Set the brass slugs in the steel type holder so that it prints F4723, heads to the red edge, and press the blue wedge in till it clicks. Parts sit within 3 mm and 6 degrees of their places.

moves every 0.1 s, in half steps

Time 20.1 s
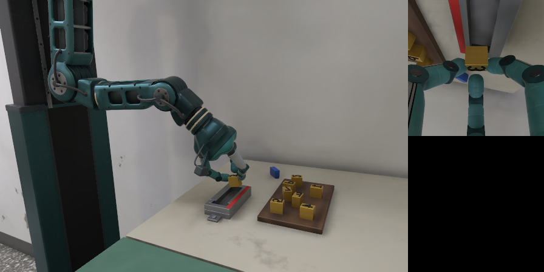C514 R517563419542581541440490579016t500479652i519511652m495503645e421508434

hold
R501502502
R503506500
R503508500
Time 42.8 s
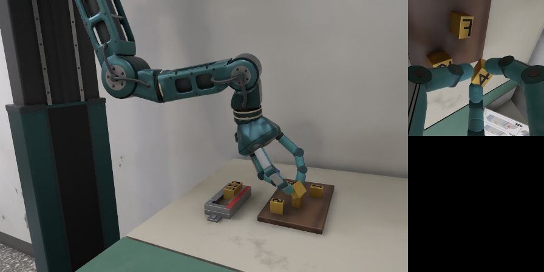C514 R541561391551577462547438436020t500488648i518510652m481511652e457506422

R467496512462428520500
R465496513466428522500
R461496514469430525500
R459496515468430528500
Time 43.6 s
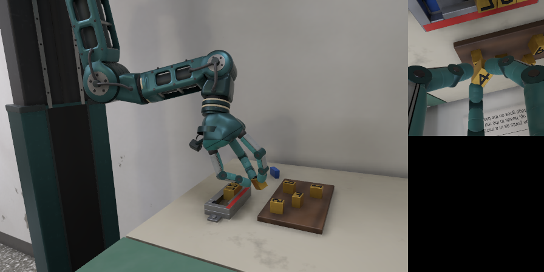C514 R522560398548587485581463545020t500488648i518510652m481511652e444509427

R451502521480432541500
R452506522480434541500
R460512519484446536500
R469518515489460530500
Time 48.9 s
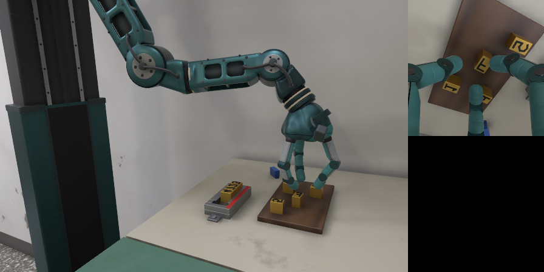C514 R551563398500600500417500555038t500473652i524514652m476514652e472500421

R497534500
R500528500
R500520500
R500512500500500500500t500502500i498499500m502499500
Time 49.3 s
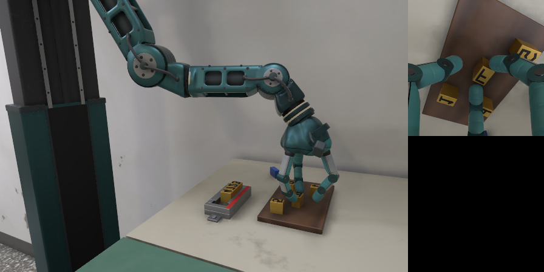C514 R551569398500600500417500556038t500473652i524514652m476514652e472500421

Rt500504500i496498500m504498500
Rt500504500m504498500
R500498500t500504500i496498500m504498500
Rt500504500i496498500m502499500
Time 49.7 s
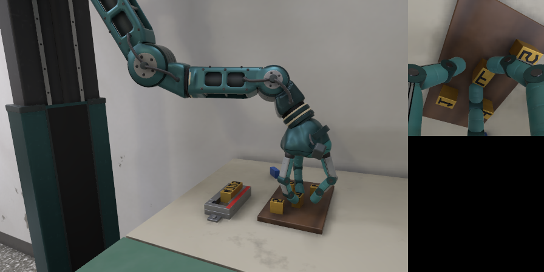C514 R551569397500600500417500556030t500477652i520512652m479512653e473500421

Rt500502500i499500500
Rt500502499i496498498m505497498
Rt500504497i491495495m510494495
Rt500508496i487492493m514492493
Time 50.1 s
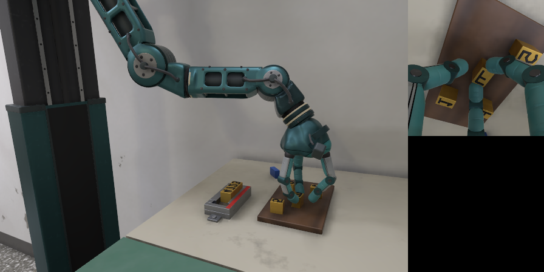C514 R551569398500600500417500556025t500481651i519511652m481511652e472500421

hold
Rt500503499
R500494500
R498486501500502500500
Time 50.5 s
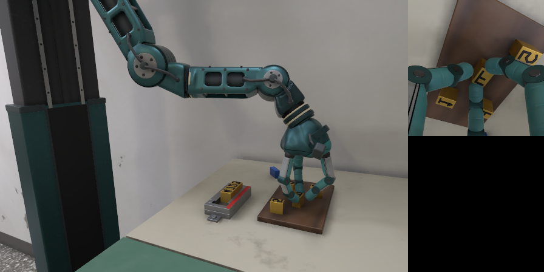C514 R551569397500600500417500556021t500487648i519511652m481511652e472500421

R488474501502512499500
R474466502500524497500
R452466502501542494500
R434470504503560490500
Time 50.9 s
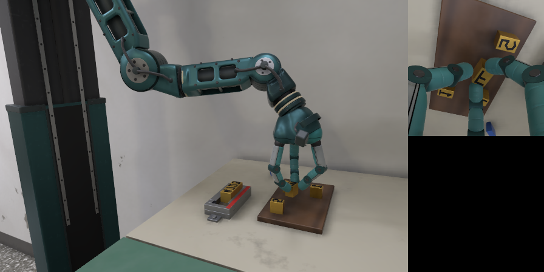C514 R545562398503600500429502570021t500487648i519511652m481511652e466503423

R422476505503570490500
R420482506503576490500
R419490504503578490500
R419498504503578490500
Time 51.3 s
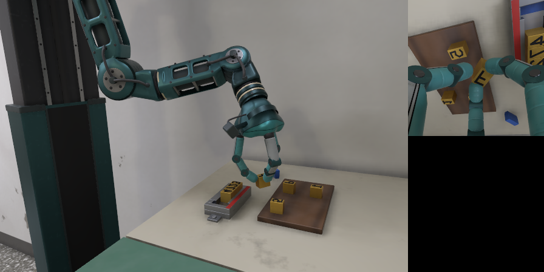C514 R528558399512599499477504597021t500487648i519511652m481511652e452507426

R420506506503576490500
R420510506503576490500
R429518504503566493500
R444526504501552494500
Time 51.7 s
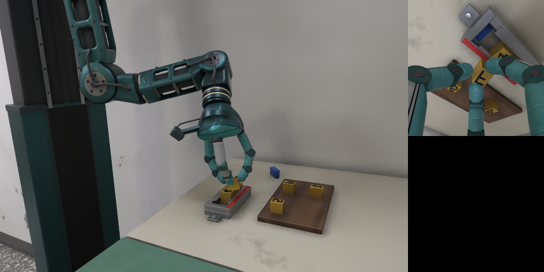C514 R511560400518598492532501595021t500487648i519511652m481511652e441509428

R465524503502534496500
R483518500502516499500
R494510499501506502500
hold
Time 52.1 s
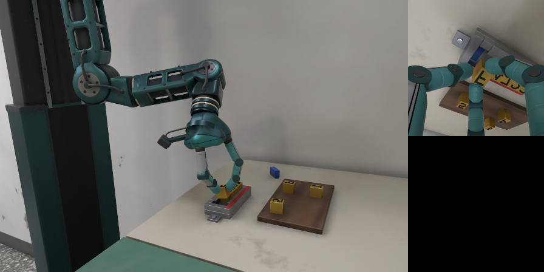C514 R506564400519598490548500588021t500487648i519511652m481511652e438509428

hold
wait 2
R500500500
hold
R502504503
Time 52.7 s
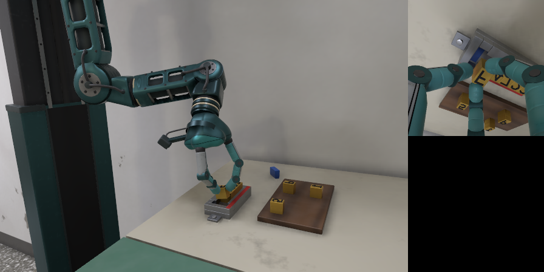C514 R506564400518598490548500588021t500487648i519511652m481511652e439509428

R504506505500498500500
R504508505
R502508503
R500506503
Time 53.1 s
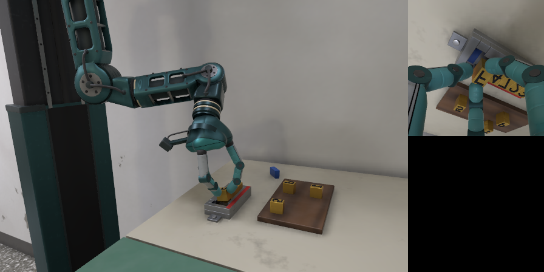C514 R507566401518598490547500588021t500487648i519511652m481511652e439509428

R497504502502500503500
R498504501505500511500
R504504499511500519500
R508506497512500521500
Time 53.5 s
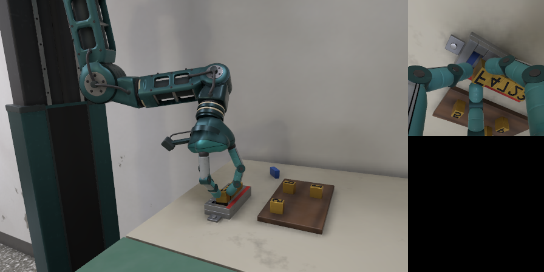C514 R507567401511599495547500588021t500487648i518511652m481511652e444509428

R506508495510500520500
R506506498508500514500
R505506504
R504504505t500499500i489494495m511493494
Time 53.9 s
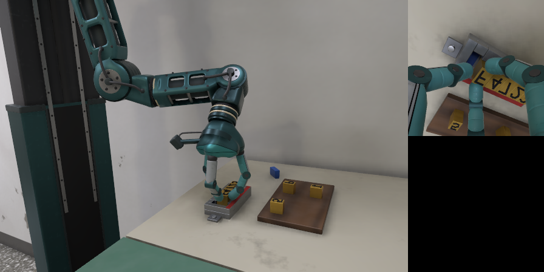C514 R508569401500600500547500588021t500487648i519511652m481511652e451507426

R501502502t500494502i495497498m506497497
Rt500489504i502501500m498501500
Rt500488504i505503501m496503501
Rt500492502m496503501
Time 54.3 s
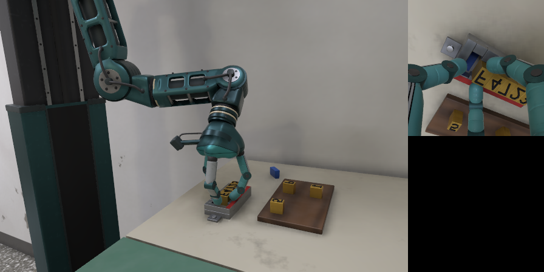C514 R508570401500600500547499588031t500477652i521512652m479512652e451507426

Ri504502500
Ri501501500
R499496498
R500488500
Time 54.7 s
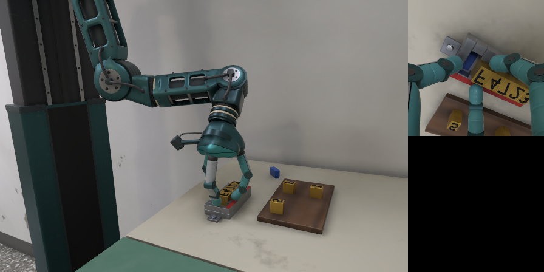C514 R508569401501600500547500588038t500473652i524514652m476514653e451507426

R506478508499498498500t500495500i504502500m496502500
R518470522500498493500t500494500i505503500m495503500
R532472541502498486500
R549482561503494480500i502501500
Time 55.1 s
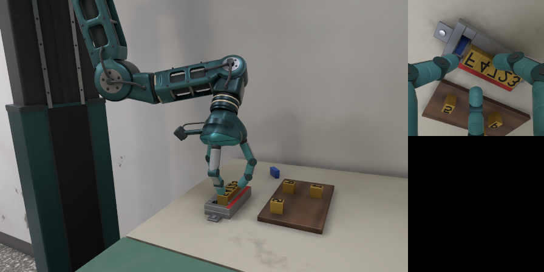C514 R512564406506600501546497589048t500468653i528516652m472516653e451507427

R560490573502494476500
R566496581503494473500
R567498582505492472500
R567500582506492471500
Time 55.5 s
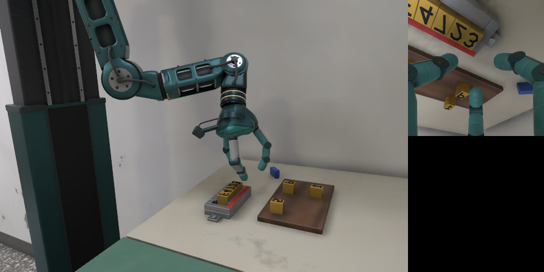C514 R527562423525597503539487591049t500467653i528516652m471516653e454507431

R567502582505494472500
R567504582505494472500
R565504579505492472500
R560504573503492473500
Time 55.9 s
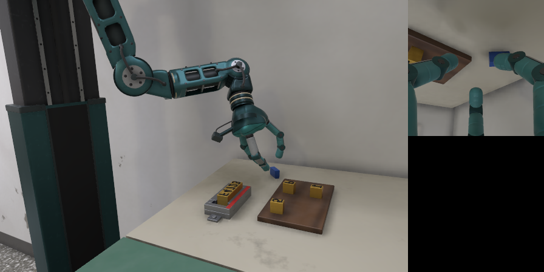C514 R542563442545589507531477592049t500467653i528516652m471516653e458506435

R550504560504494478500
R534502540504496485500
R518500522501498492500
hold
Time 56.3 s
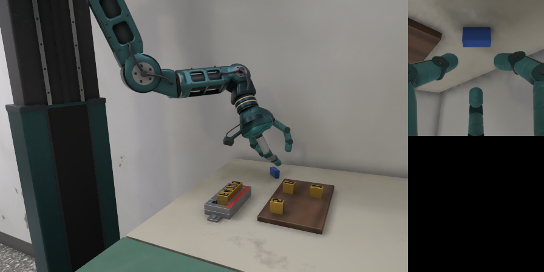C514 R550563452555583510525472593049t500467653i528516652m471516653e462504439

R501500502
hold
hold
R500514497
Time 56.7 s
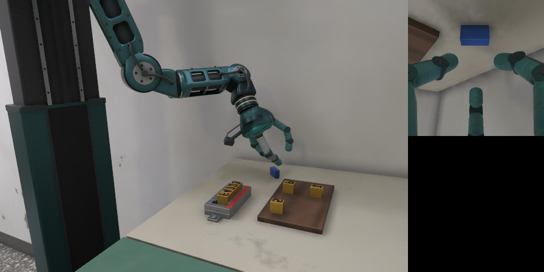C514 R551564452555583510524472593049t500467653i528516652m471516653e462504439

R499528496
R500532497500502500500
R500528500
R498520501
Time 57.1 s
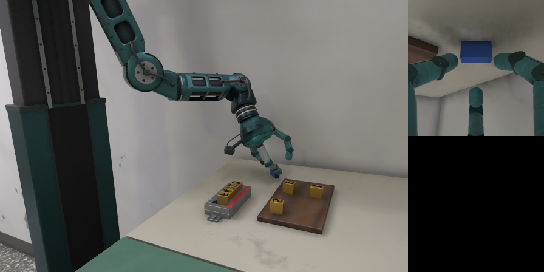C514 R551570451555583510525472593049t500467653i528516652m471516653e463504439

R500514500t500503500i498499500m503498499
R500506500t500505500i496498500m505497499
Rt500505500m505497500
R499498498t500505500i496498500m504498500
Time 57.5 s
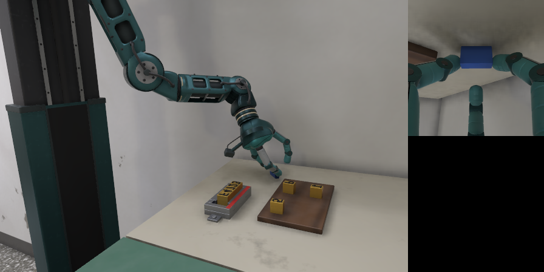C514 R551571452555583510525472593041t500472653i526515653m476514652e463504439

Rt500501500i499500500m501499500
Rt500504498i494496498m505497498
Rt500509497i488493495m510494496
R500498500t500512495i484491493m513493494
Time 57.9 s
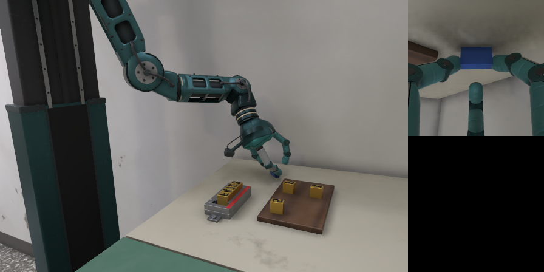C514 R551571451555583510525472593033t500473652i524514652m483510650e463504439

R500492500i486492494
R496484495503498500500t500512496i485491494
R486474481508492501500
R473464463516486501500
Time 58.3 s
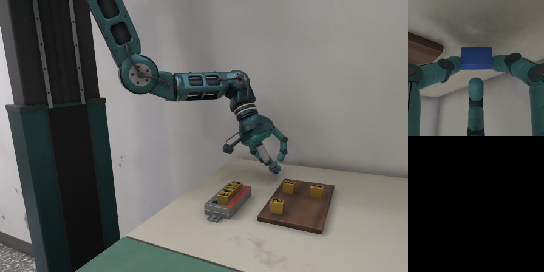C514 R549567449554583516522468592027t500474652i524514652m490506646e460505437

R454464440521478502500
R440468420523468501500
R434470412519462499500
R431472411510460497500
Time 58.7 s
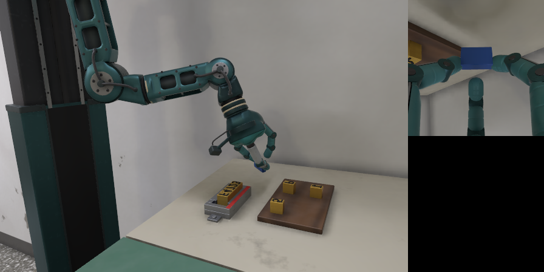C514 R535559432546579541499454589027t500474652i524514652m490506646e444509429

R432478413499458496500
R435482416492456496500
R434488419485452496500
R435494424478452494500
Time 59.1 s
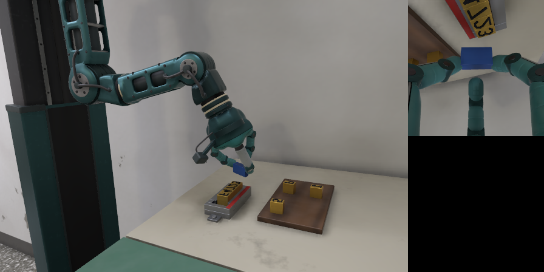C514 R520556414534580549467461586027t500474652i524514652m490506646e436509428

R437504430476454488500
R440514440477460482500
R451526456480472475500
R465536471484486474500
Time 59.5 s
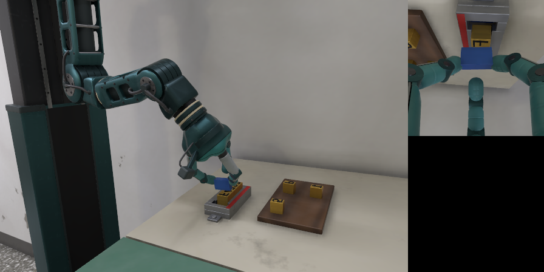C514 R509559402535582545442482579027t500474652i524514652m490506646e430509433

R479530485490496483500
R491518494
R496510498499500498500
R500504500
